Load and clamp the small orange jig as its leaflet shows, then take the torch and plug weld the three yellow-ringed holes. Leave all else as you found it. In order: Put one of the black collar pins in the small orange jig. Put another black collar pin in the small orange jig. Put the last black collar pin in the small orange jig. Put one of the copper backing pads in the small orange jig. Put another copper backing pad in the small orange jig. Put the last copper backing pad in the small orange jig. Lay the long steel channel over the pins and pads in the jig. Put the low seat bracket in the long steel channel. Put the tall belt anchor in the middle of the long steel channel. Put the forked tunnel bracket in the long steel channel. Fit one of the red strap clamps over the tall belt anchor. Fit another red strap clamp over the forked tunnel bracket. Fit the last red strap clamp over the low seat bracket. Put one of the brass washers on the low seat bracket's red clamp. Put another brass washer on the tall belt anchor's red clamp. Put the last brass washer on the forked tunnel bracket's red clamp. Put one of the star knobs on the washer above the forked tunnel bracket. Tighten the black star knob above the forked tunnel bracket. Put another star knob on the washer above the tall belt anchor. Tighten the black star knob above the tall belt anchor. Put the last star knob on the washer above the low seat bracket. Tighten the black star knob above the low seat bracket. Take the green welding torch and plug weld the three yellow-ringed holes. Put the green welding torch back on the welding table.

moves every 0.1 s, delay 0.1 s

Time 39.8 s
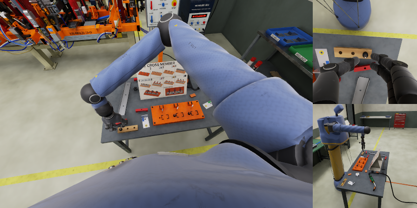C558 R435686321500600500401500485030t500473677i515525678m485526679e515560379 E492558

R500500500
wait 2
R500499498
hold
R500501499
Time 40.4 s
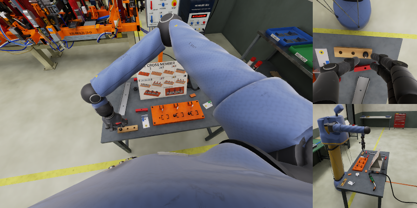C558 R435686321500600500401500485030t500473677i515525678m485526679e515560379 E492558

R499509499
R499518498
R499522498e498513498
R500522499e499513498
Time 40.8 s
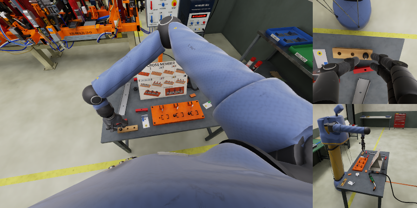C558 R435690321500600500401500485030t500473677i515525678m485526679e515563379 E492558

R500519499
R500516499
R499509499
hold
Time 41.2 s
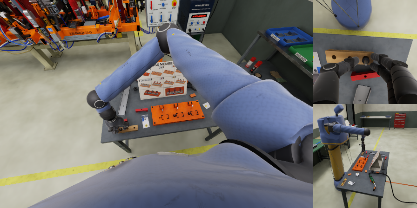C558 R435699321500600500401500485030t500473677i515525678m485526678e514568378 E492558

R500502499i500501500
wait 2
R500500499i500501500
R500498499
R499497499
